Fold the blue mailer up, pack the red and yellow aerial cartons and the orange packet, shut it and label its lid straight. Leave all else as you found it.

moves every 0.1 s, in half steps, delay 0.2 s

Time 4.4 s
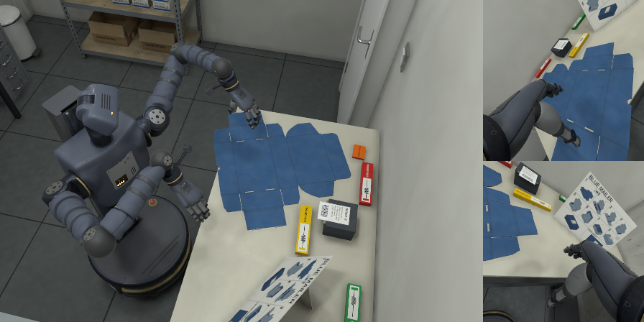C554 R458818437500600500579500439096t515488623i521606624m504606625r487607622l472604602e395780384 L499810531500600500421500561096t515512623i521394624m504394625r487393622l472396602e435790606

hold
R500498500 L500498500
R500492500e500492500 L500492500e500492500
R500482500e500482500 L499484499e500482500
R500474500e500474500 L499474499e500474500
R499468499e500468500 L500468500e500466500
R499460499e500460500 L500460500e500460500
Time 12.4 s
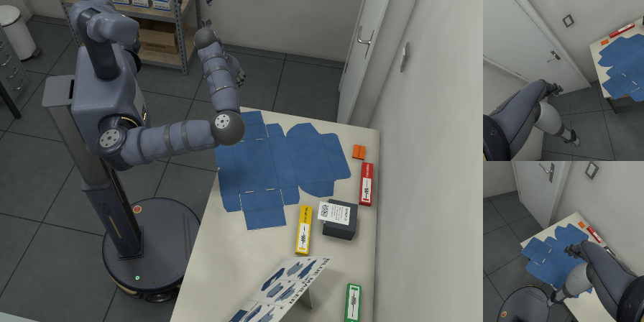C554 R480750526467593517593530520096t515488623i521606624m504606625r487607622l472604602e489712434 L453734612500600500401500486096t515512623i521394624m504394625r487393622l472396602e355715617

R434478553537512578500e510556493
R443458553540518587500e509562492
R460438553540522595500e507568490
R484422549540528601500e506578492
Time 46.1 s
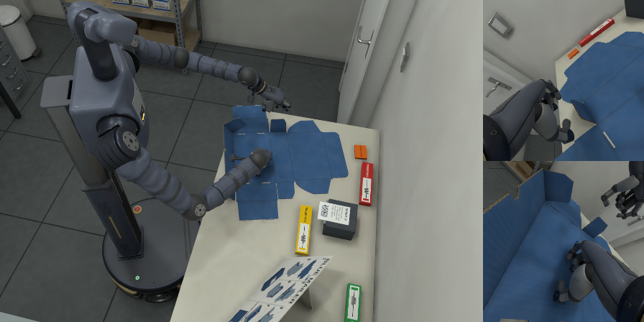C554 R518857507507600501515498599028t515517607i516576607m506544574r490540566l479539560e459802426 L535830560513599499401513511029t516484607i516423607m506456574r490460566l479461559e435789597

Ri500501501 L423490550500516511500
L423492550500516511500
Rt499498502 L424492548501516513500
Rt498498502 L446494536501512510500
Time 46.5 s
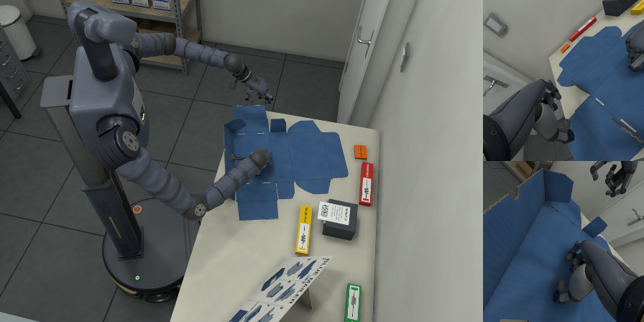C554 R518857507507600501515498599028t515517607i516576607m506544574r490540566l479539560e459802426 L516827571505600499403505523029t516484607i516423607m506456574r490460566l479461559e421782611

Ri500502501 L479500518
hold
hold
hold
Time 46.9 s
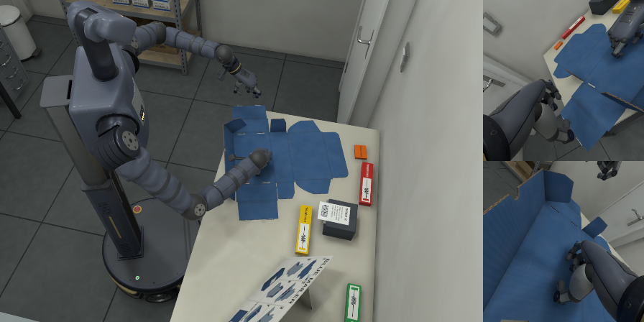C554 R518857507507600501515498599028t515517607i516576608m506544574r490540566l479539560e459802426 L505825577501600500404501529029t516484607i516423607m506456574r490460566l479461559e411775619

Lt501500502i500499503m500500501
Ri499502501 Lt502505509i500493511m499499513r500500504l500501501
Lt502514515i502482516m498488534r499500526l501503516
Ri499503501 Lt499523514i503477512m498458546r496469552l499489540
Lt498522507i505483505m499447534r497444549l493456545
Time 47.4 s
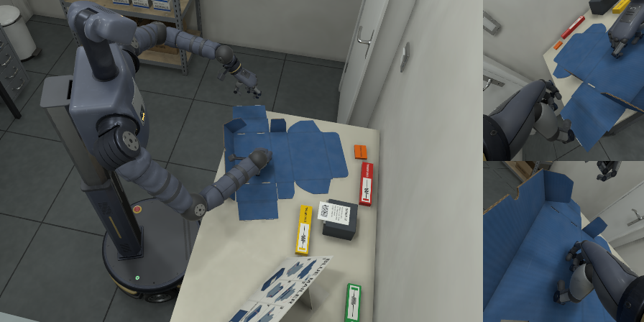C554 R518857507507600501515498599028t514517607i516576608m506544574r490540566l479539560e459802426 L506825577500600500404500529032t517485610i516420613m506457579r490460567l479461560e411775619

Lt499514500m500457513r498437524l492435524
Lt499506499i502498500m500475502r501467504l495453503
Lm500488500r501484498l499476493
Ll500492496
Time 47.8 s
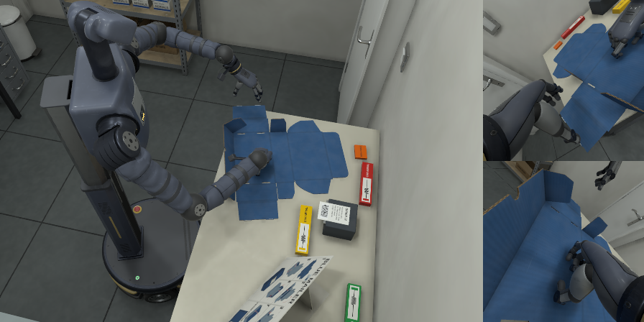C554 R518857507507600501515498599028t514517607i516577608m506544574r490540566l479539560e459802426 L506825577500600500404500529095t516510624i521395625m504406626r487409624l473420610e411775619

Lt500499500i500502500m500500499r500498499
R501532499 L507516516500492500500t500491502i500512501m500509500r500509499l500505503
R501534499 L509536538500480500500t499484501i500515501m500512500r500511500l500508504
L511548554499472499500t499485501i500513500m500512500r500511500
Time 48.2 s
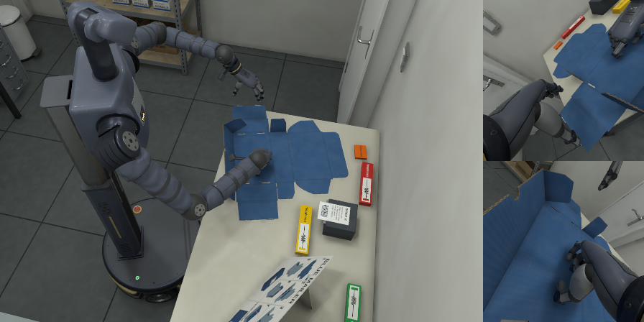C554 R518857507507600501515498599029t514517607i516577608m506544574r490540566l479539560e459802426 L506825577500600500404500529096t516512623i521396625m504395625r488394622l472397603e411775619

L511552557499470499500t500489500i500511500m500512500r500512500l501507503
L511552557499470499500t500496500i500505500m500511500r500511500l501510503
L512550555500470497500t500495500i500504500m500505500r500505500l500510502
L512550555501470499500m500504500r500504500e493514493
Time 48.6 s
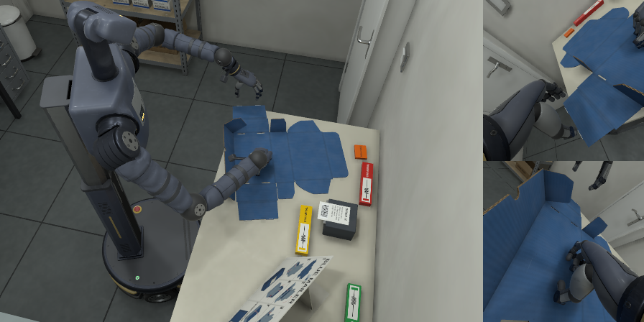C554 R518857507507600501515498599029t514517607i516577607m506544574r490540566l479539560e459802426 L506833586502600499401502511068t515495625i521413625m504410625r488410622l472405607e408777618

L511550557500470500500t500497500r500502500
L509538541500478500500t500497500i500503500
L507520518500490500500t501485498i500509499m500505499
L507508504t500496500i500503500m500502500
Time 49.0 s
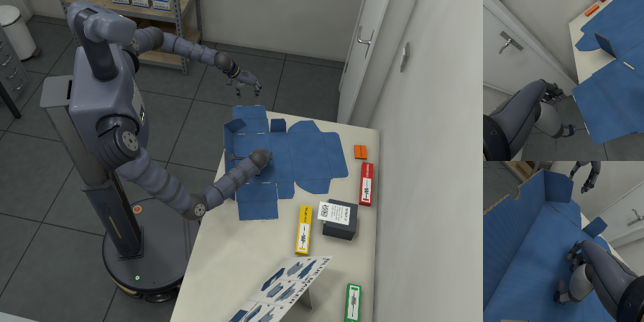C554 R518857507507600501515498599029t514517607i516577607m506544574r490540566l479539560e459802426 L507843598503600500401503488058t515490625i521417625m504417625r488417622l472415609e406780617

Lt500503500i500497500m500499500
hold
hold
hold
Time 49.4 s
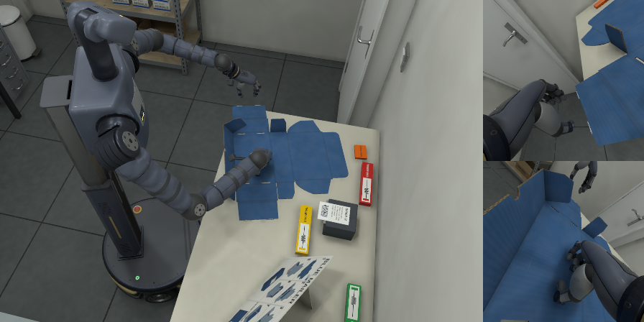C554 R518857507507600501515498599029t514517607i516577607m506544574r490540566l479539560e459802426 L507845600504600500401504484049t515485624i521421625m504419625r488417622l472415609e406781616

L508504503
hold
Rt499498503
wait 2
L508524500
L510544499
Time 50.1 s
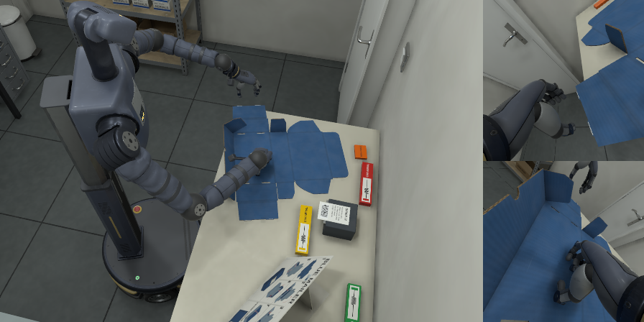C554 R518857507507600501515498599029t514517607i516577607m506544574r490540566l479539560e459802426 L507845600504600500401504484055t515488624i521418625m504418625r488417622l472415609e406781616

L510554496
L510548496
Ri500502501 L509532492
L507514485
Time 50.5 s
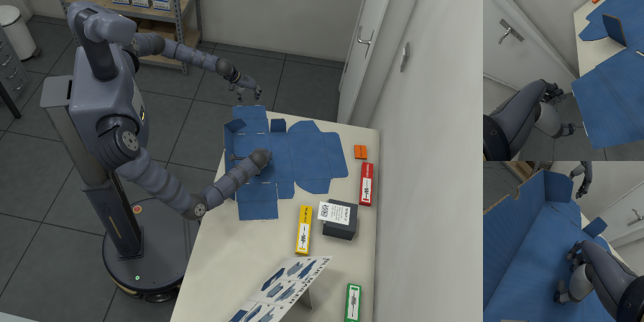C554 R518857507507600501515498599029t514517607i516577607m506544574r490540566l479539560e459802426 L508852599504600500401504484055t515488624i521418625m504418625r488417622l472415609e407784614

L509506480
L507502482
L506494492494498497500
L504484496489496494500
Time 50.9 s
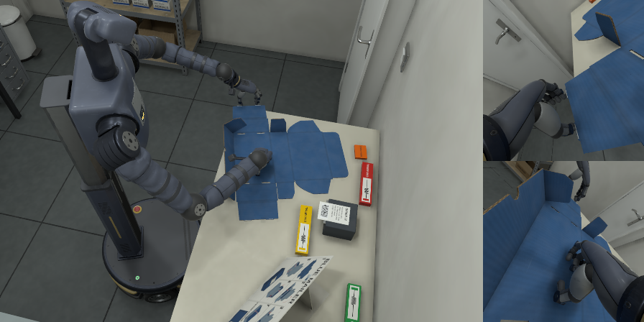C554 R518857507507600501515498599029t515517607i516577608m506544574r490540566l479539560e459802426 L508854596504600500401504484055t514488624i521418625m504418625r488417622l472415609e408787611

L506478497486496491500t504501500
L506474497485496490500
Rt499499503 L504470496479496487500t506501500
Ri499502501 L503466494473494484500
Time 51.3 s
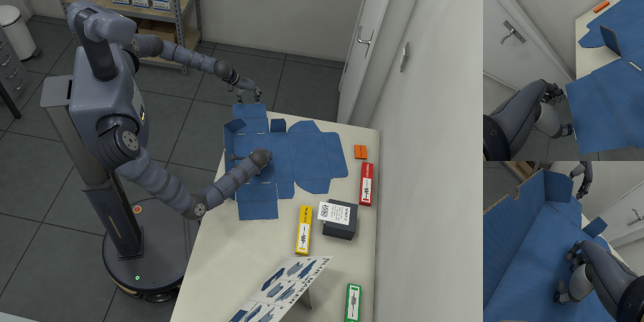C554 R518857507508600501515498599029t515517607i516577608m506544574r490540566l479539560e459802426 L508850595509599493402508481055t511488624i521418625m504418625r488417622l472415609e405786613

L502464493471494484500t507502501
L503466492469494483500t508502501
L504476490469494483500
L504492487468496484500t509502500
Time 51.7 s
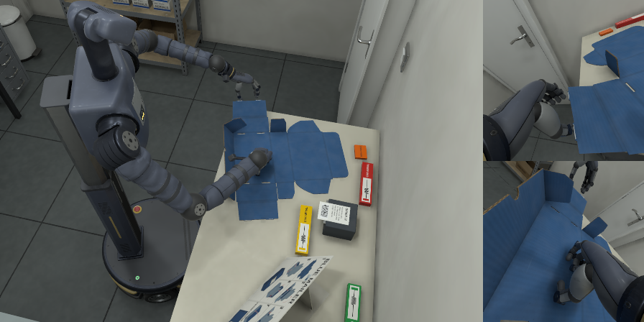C554 R518857507508600501515498599029t515517607i516577608m506544574r490540566l479539560e459802426 L508841594522595476404516476055t512488624i521418625m504418625r488417622l472415609e399782616

Ri499501501 L506504486468498484500
L506514486471500484500
L507524482472500485500t506502501
L507532482476498487500t503502501e537470515
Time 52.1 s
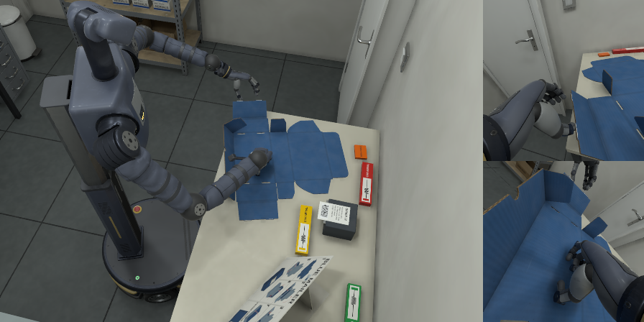C554 R518857507508600501515498599029t514517607i516577608m506544574r490540566l479539560e459802426 L508838591532585459407521471055t515488624i521418625m504418625r488417622l472415609e395779619

L507552476483498491500e534502498
L508574465490498496500t500501500
Rt499500503 L506568460494500497500t498500500
Rt499500502 L508538465t497499500
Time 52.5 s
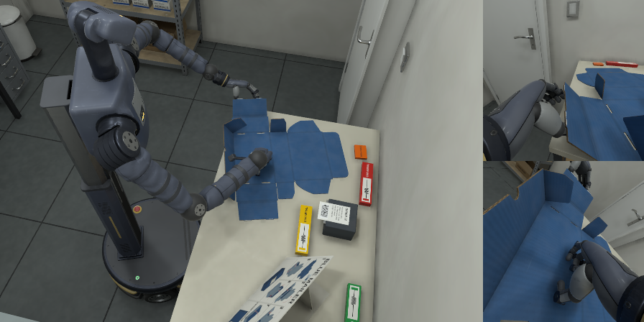C554 R518857507508600501515498599029t514517607i516577608m506544574r490540566l479539560e459802426 L508846585540573444409525467058t520491625i521418625m504418625r488417622l472415609e402775621

L510502473
L506480483t496499499
L510462482
L510456476t498500499
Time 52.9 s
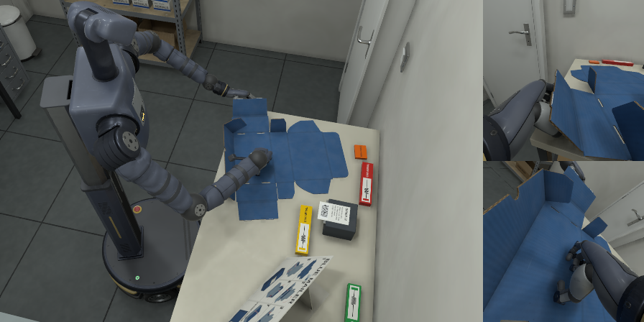C554 R518857507507600501515498599029t515517607i516577608m506544574r490540566l479539560e459802426 L508850577541571443409526466057t518489625i521418625m504418625r488417622l472415609e402783615

L507458473504504499500t499500500
L508466468509510492500
L510472459512516486500
L509478449514522483500
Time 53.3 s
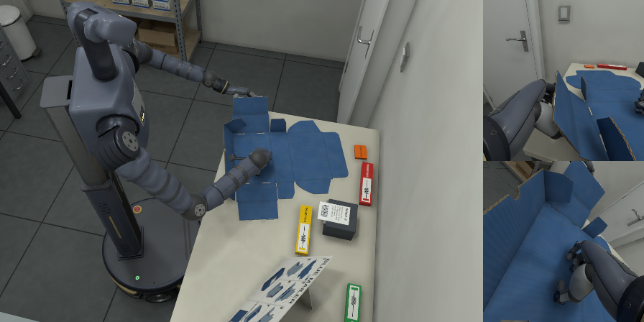C554 R518857507508600501515498599029t514517607i516577608m506544574r490540566l479539560e459802426 L508842572541572444409526468056t514488624i521418625m504418625r488417622l472415609e393793608

L509482441516524482500t502500500
L508490434514526480500
Ri500501500 L508500468506512492500
L508510526494490508500
